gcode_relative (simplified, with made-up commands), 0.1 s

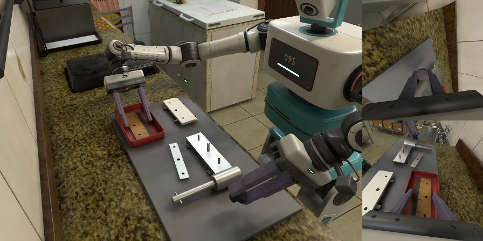R 596 -131 35, -5 74 -67, 99 11 4, 68. L 451 277 70, 67 -31 -67, 67 -12 73, 36. Base. Camera 683 609 543, -25 -78 -58, -94 33 -5

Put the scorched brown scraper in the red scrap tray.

T1 G91 G1 X0.0 Y-0.1 Z7.0
T2 G91 G1 X0.0 Y0.0 Z0.0 A0.0 B0.0 C0.0 S0.3
